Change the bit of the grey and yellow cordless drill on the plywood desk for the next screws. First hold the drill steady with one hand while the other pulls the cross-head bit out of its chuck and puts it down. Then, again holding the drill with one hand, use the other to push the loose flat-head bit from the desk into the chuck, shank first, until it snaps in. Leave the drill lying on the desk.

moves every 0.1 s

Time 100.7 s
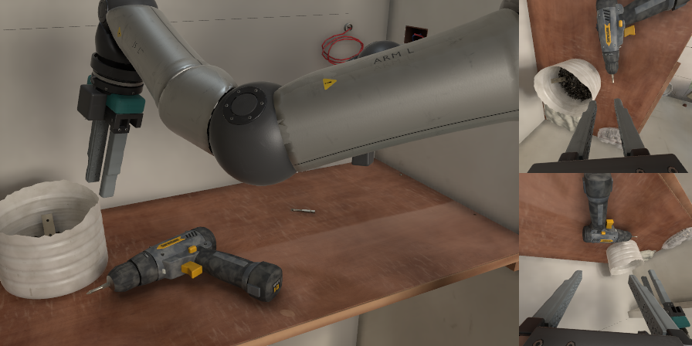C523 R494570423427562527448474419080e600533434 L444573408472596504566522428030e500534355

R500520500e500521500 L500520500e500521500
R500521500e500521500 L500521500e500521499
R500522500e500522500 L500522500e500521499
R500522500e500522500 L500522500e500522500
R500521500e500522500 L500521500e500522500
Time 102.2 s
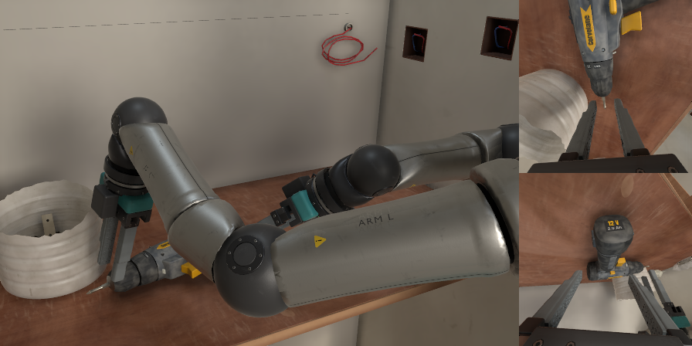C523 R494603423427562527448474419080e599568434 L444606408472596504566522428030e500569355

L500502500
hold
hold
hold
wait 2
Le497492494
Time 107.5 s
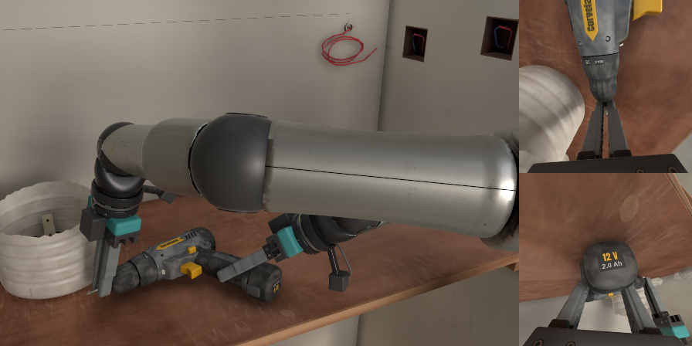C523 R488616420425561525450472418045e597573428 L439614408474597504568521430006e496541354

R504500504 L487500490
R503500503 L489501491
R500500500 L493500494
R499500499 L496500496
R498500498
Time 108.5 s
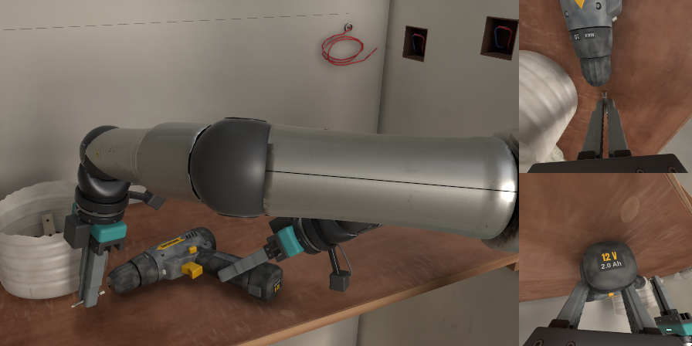C523 R489616420426562526449473418045e597573428 L437614400477597499569515429005e496541353

L518508478489500490500
L515513482491500491500
L509513489494500494500
L503509496
hold
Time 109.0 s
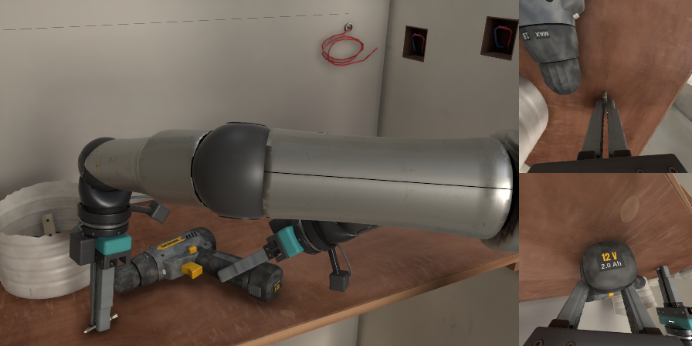C523 R489616420426562526449473418045e597573428 L443619394488598487570499428005e496543355

hold
L500502500500500500517
hold
hold
hold
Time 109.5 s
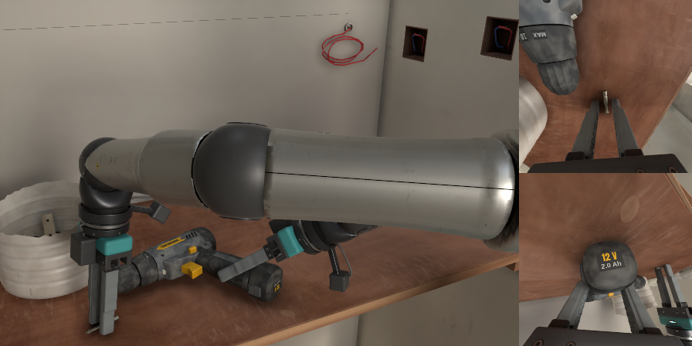C523 R489616420426562526449473418045e597573428 L443619394488598487570499428021e496543355

L498500502
L499490503
L502477504
L506462508500501500500
L511454515500504500500e503479497
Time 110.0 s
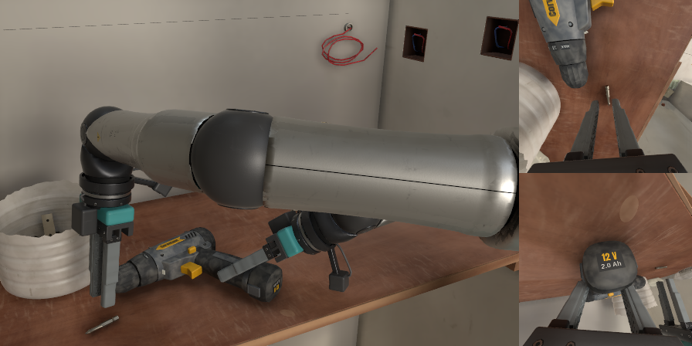C523 R489616420426562526449473418045e597573428 L445606397488599488568500427022e496540354

L522465529501509501500e502481504
L532481542500513501500e504487512
L538492548500516500500e504491521
L539498549501517500500
L539501549501516500500
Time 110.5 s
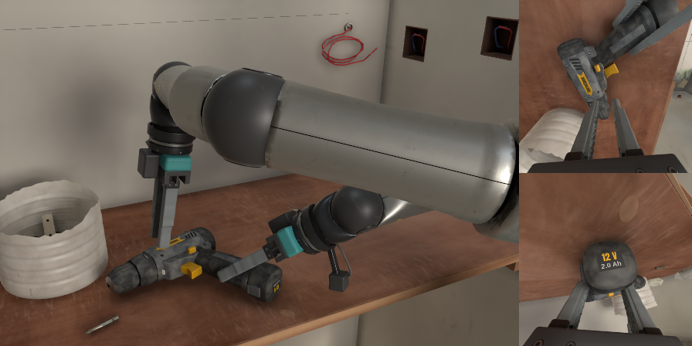C523 R489616420426562526449473418045e597573428 L463598421484598493546501411022e498533361

L540502549501516500500
L540502548501517500500
L541503547501517499500e513497534
L542504547501516499500
L542505547501515500500
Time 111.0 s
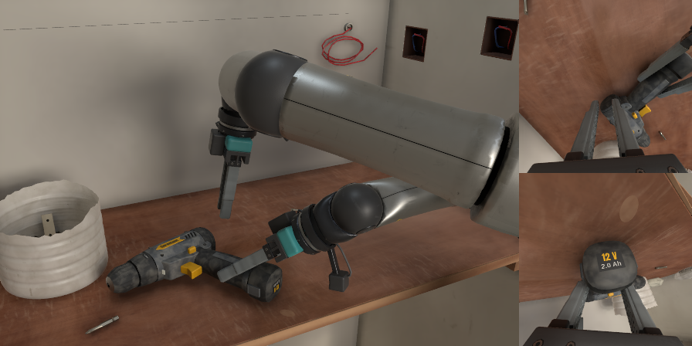C523 R489616420426562526449473418045e597573428 L486600448483598499517502401022e504532380

L543506546502515500500
L543507546501515500500
L543507545501515500500e529504538
L543508545502515500500
L540513542502512500500
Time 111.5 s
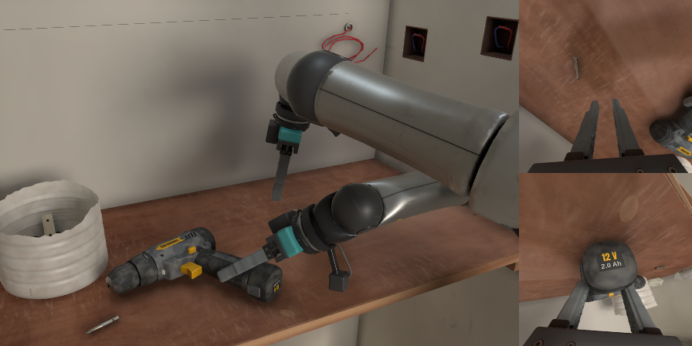C523 R489616420426562526449473418045e597573428 L510604473483598506488504401022e519535400

L536519537501508500500
L526519527500505500500
L515515517
L506508508
L502502503501500500500
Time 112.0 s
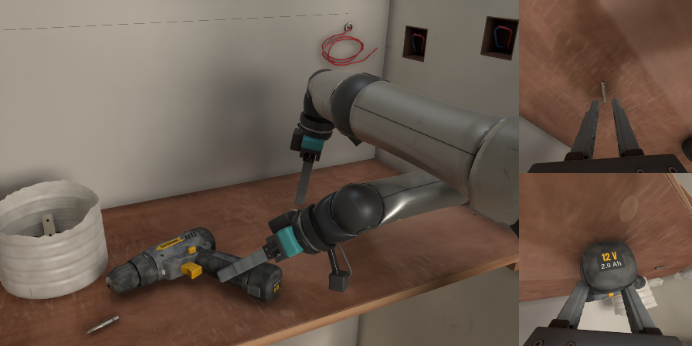C523 R489616420426562526449473418045e597573428 L520612483484598507483504402022e534544412

hold
L499500500
hold
hold
L498510501500501500494
L497520503
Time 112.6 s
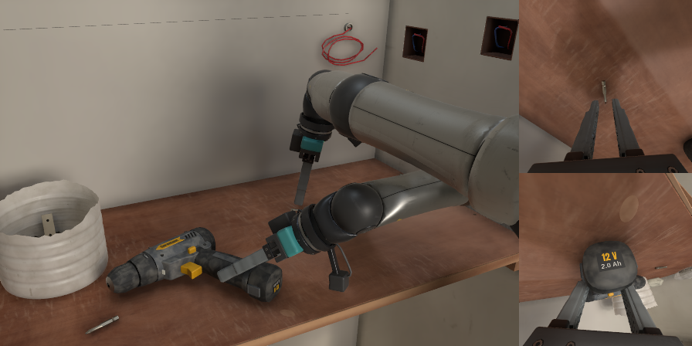C523 R489616420426562526449473418045e597573428 L519613483484598508482505402022e534545412

L498519502500501500500
L499511501
hold
hold
L500502501500500500483
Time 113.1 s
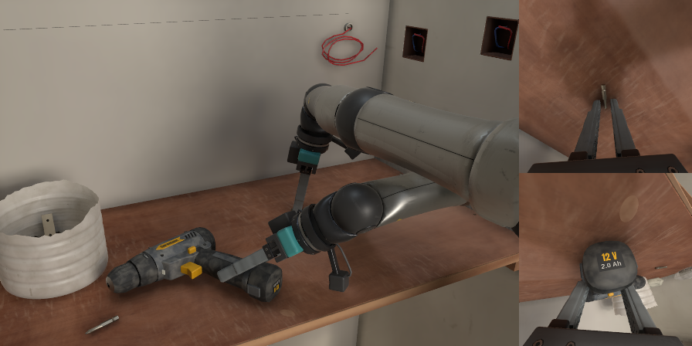C523 R489616420426562526449473418045e597573428 L519619484484598508481505402016e537549413

hold
hold
L501502501
hold
hold
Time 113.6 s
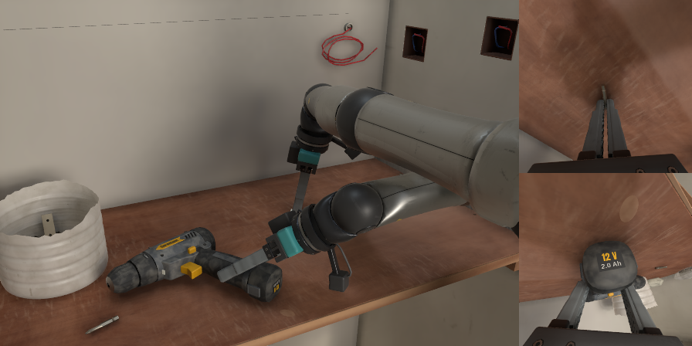C523 R489616420426562526449473418045e597573428 L519619484484598507481504402004e537549413

L501500500
L499490497
L494479492
L483469481501496500500e468470480
L473468471501492500500
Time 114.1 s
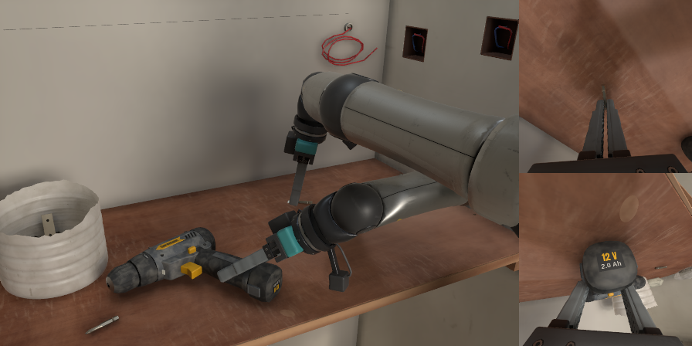C523 R489616420426562526449473418045e597573428 L515611480483598508483506402004e528542408

L464476461502488499500
L459486456502485499500
L456489454502484499500
L457490454502484500500e471489456
L456491454502484501500e476491456
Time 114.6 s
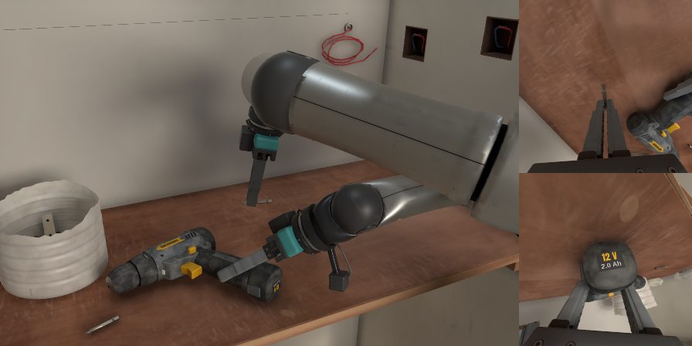C523 R489616420426562526449473418045e597573428 L493601456482598508510510401004e507532385

L456491455502484500500e480496457
L455493455502484500500e483500459
L454494455503484501500e486501462
L454496456503484502500e490501462
L454498456502485502500
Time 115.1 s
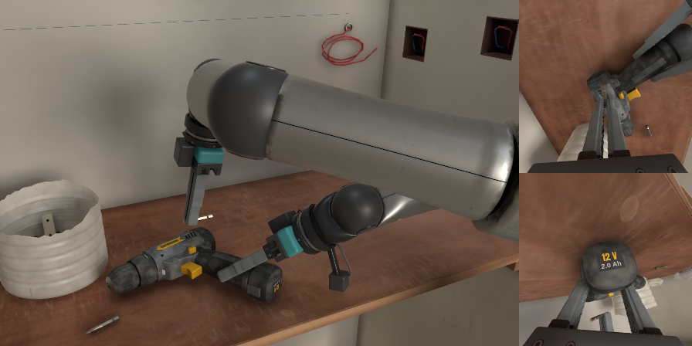C523 R489616420426562526449473418045e597573428 L468598431478597508540516410004e498532362

L453499456502485501500
L453499457502485501500
L453500457502486502500
L454502458501486502500
L460510464501488502500
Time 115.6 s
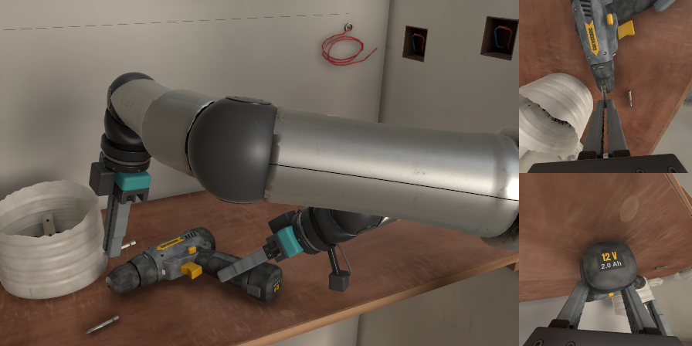C523 R489616420426562526449473418045e597573428 L442598407475597505563520425004e496536349

L468518473501491502500e499505499
L480527486501495502500
L492531498
L500526503
L504514506500500500500
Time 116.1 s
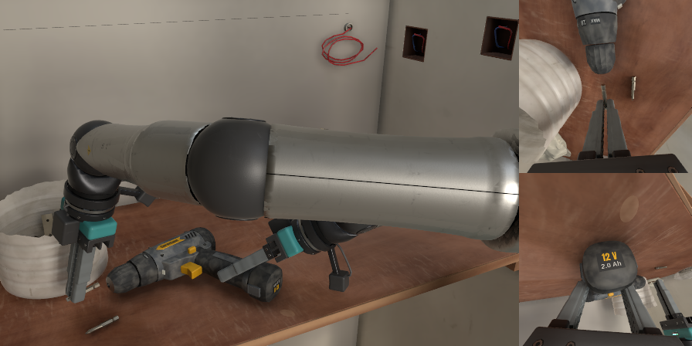C523 R489616420426562526449473418045e597573428 L433611400472596503569522431004e496541351

L506505506
L505501505
hold
hold
hold
L501500501
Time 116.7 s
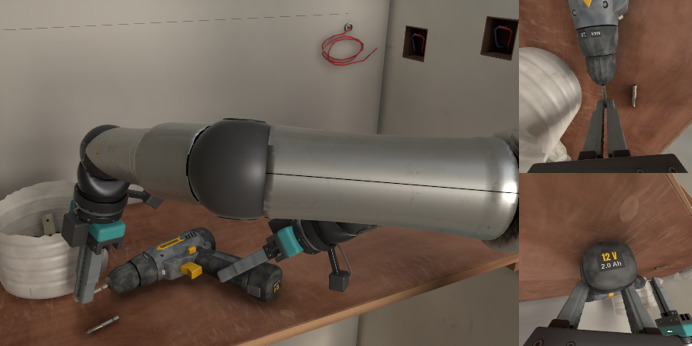C523 R489616420426562526449473418045e597573428 L435613402472596503569522431004e496541351

hold
L502500502
L504500503
L504500504
R500500500500500500500 L500500500
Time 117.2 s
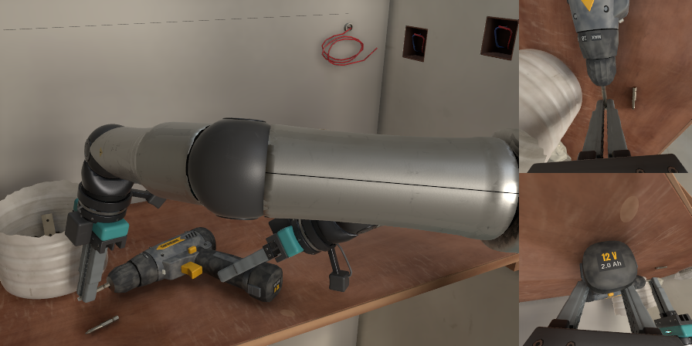C523 R489616420426562526449473418045e597573428 L435613403472596503569523431004e496541352

hold
hold
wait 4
L500501500
hold
L501501502
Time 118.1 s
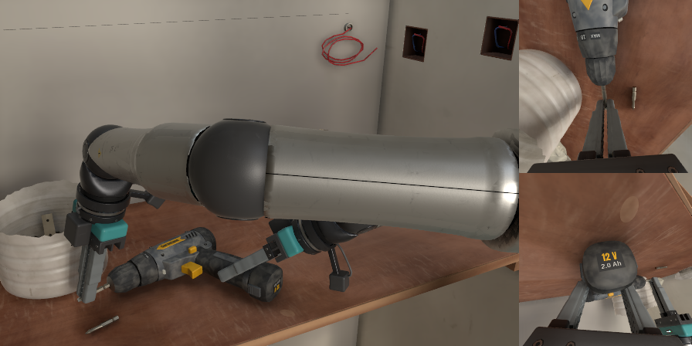C523 R489616420426562526449473418045e597573428 L435613403472596503569522431004e496541352

L503501504
L504500504
L504500504
L503500504
L504500504
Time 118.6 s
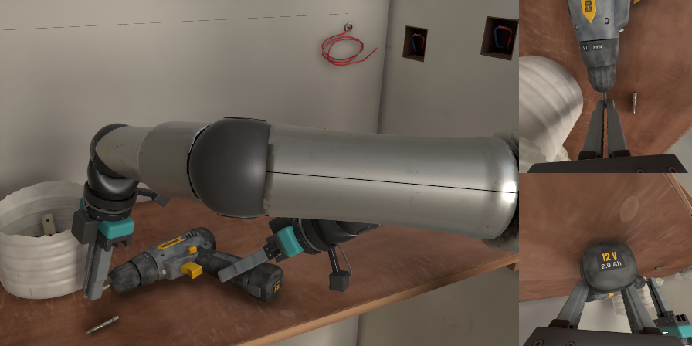C523 R489616420426562526449473418045e597573428 L437613405472596503569522431004e496541352

L504500504
L504500504
R500500500500500500500 L500500500
hold
hold
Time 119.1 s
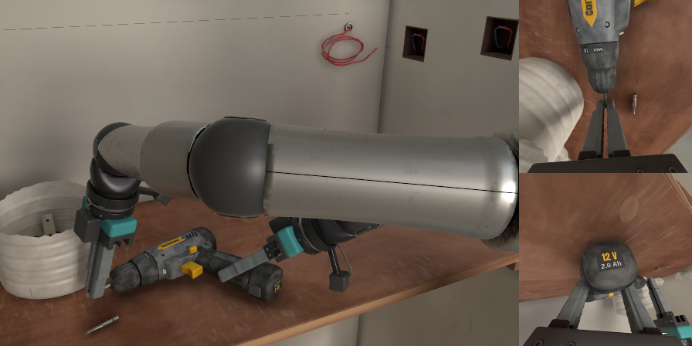C523 R489616420426562526449473419045e597573428 L438613406472596503569522431004e496541352

hold
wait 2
R498500498500499500500 L503501504
R496500496500498500500 L507501508
R495500495500497500500 L510501512500502499500
R493500493 L513501515
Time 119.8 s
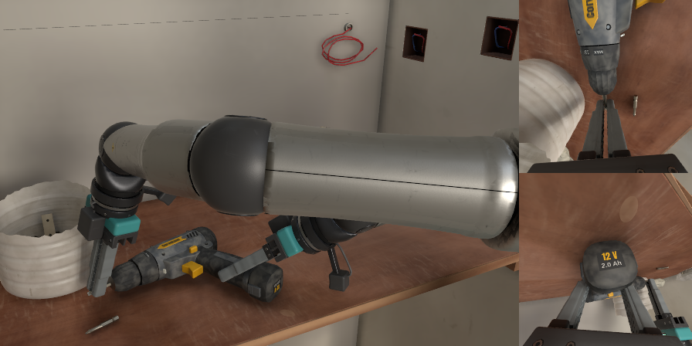C523 R489616420427563527448474419045e596573428 L438613407470595502568523431005e496541353

R491500491500496501500 L514501515
R490500490499495502500 L515501515502502497500
hold
R490499490 L514501512
R492499492499496503500 L510501506
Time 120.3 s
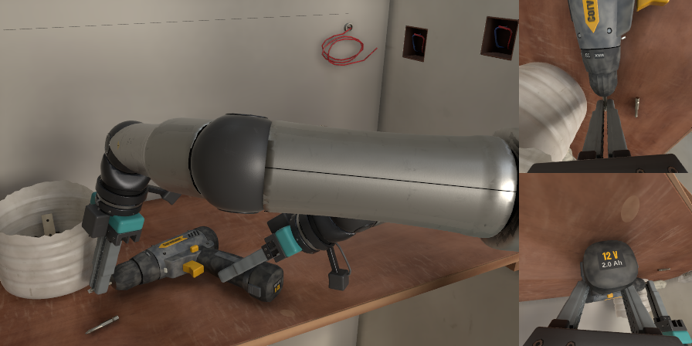C523 R489616421428564528447475419045e596572427 L438613408469595502567523430004e496541354

R495499494499497503500 L505501500502500495500
R497499496499498503500 L501501495
R498499498 L497501491501499497500
R499499500 L496501493
R501499501
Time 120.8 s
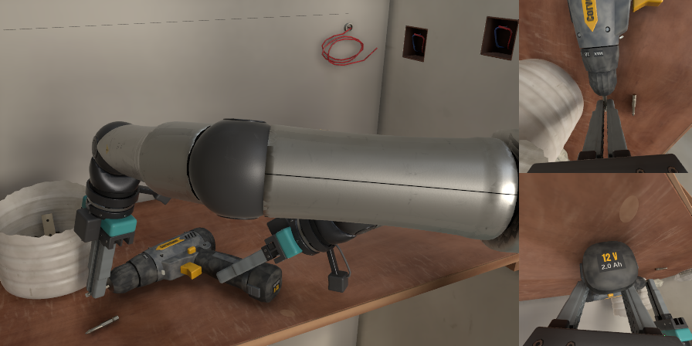C523 R488616420426562526449474418045e596573427 L438613406473596503569521431004e496541353

R502499501498501501500
hold
hold
L499501499
R502500501499500500518 L500501501500499501526
hold
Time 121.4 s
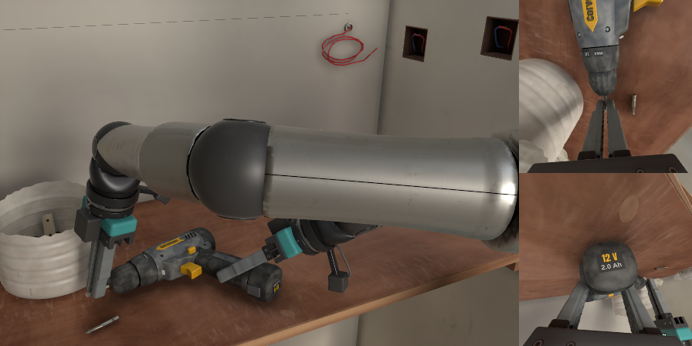C523 R488616420426562526449474418047e596573428 L438613406473596503569522431009e496541352

hold
R500500501499501500500 L500500500
hold
hold
R501499500500500500503 L500498500
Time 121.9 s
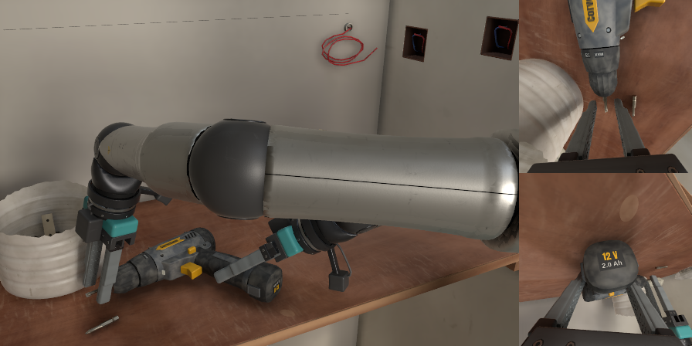C523 R489616420426562526449473419063e596573428 L438613406473596503569522431030e496542353

R502493501 L502488498
R503486504500500500515 L503476495
R504480504 L501463490
R506475504 L499457486
R509467506 L499464487e502488487
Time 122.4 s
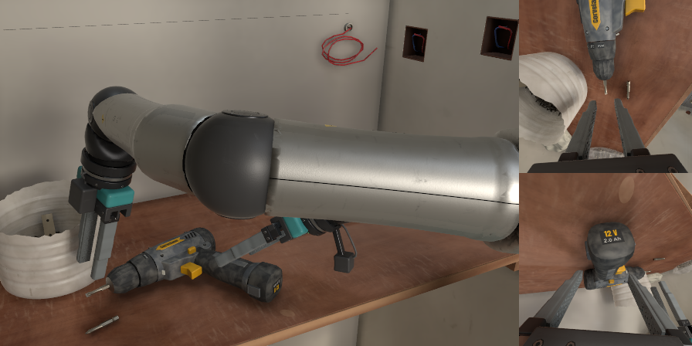C523 R491607422426562526449473419078e598569432 L439598402473596504569522431030e496538346

R511462506 L499475490
R509469505 L499487495
R506479503
R502490502
R501497501
